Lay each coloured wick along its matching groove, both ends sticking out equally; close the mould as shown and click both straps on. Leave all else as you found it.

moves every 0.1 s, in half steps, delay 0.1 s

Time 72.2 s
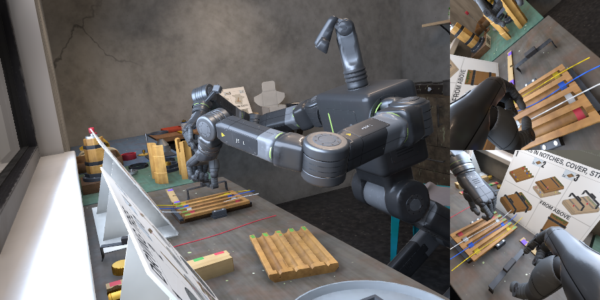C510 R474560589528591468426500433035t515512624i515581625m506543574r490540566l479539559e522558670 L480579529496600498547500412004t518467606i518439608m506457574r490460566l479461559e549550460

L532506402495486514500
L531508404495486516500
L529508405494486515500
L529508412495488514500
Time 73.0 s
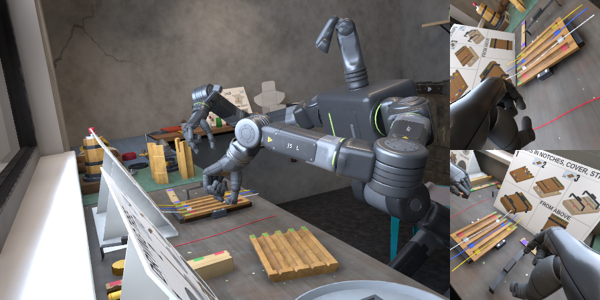C510 R474560589528591469426500433035t515512624i515581625m506543574r490540566l479539559e522559670 L489581493478597489562505422004t518467606i518439608m506457574r490460566l479461559e576553437

L501498498
hold
hold
hold
hold
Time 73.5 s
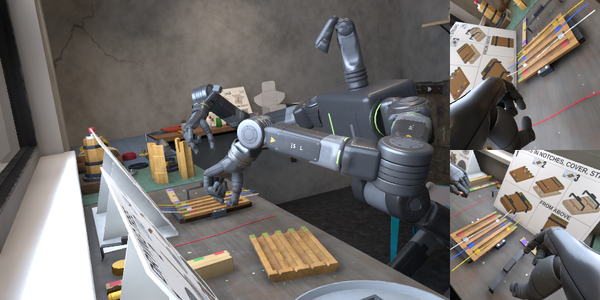C510 R474560589528591469426500433035t515512624i515581625m506543574r490540566l479539559e522559670 L489581492478597489563505422004t518467606i518439608m506457574r490460566l479461559e577552436

hold
L502498501
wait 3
L503510500504500495500
L501522498510502490500
L498536499513502485500
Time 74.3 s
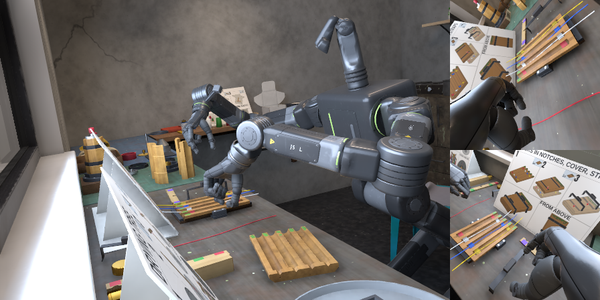C510 R474560589528591469426500433035t515512624i515581625m506543574r490540566l479539559e522559670 L489583492480598491563505422004t518467606i518439608m506457574r490460566l479461559e577553437

L498544499516500482500
L500546500516500482500
L501542498513500485500
L501536498509500491500
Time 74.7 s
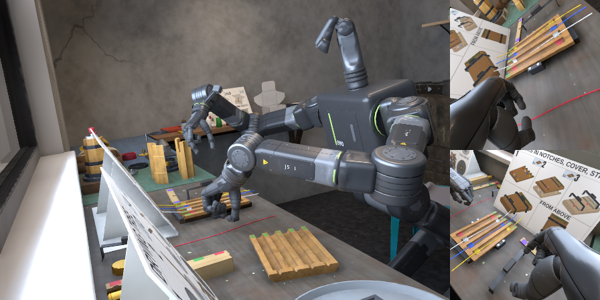C510 R474560589528591469426500433035t515512624i515581625m506543574r490540566l479539559e522559670 L489592492493600502563506423004t518467606i518439608m506457574r490460566l479461559e575557438

L501530498504500495500
L503524500501500498500
L503520500
hold
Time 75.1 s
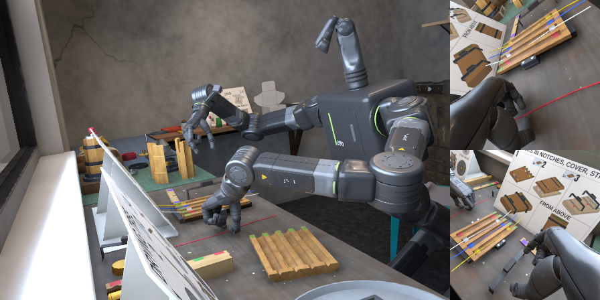C510 R474560589528591469426500433035t515512624i515581625m506543574r490540566l479539559e522559670 L489599492496600505563506423004t518467606i518439608m506457574r490460566l479461559e575561439

L501504498
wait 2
Lt500496501i501505500
hold
Li501505500
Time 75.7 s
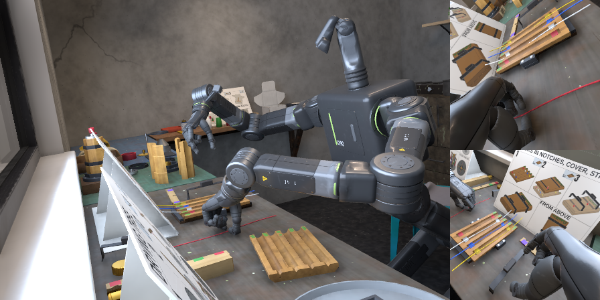C510 R474560589528591469426500433035t515512624i515581625m506543574r490540566l479539559e522559670 L489599492496600505563506423001t518465606i519441608m506457574r490460566l479461559e575561439

Li500505500
hold
Lt500499500i500504500
Lt500498501i501504500
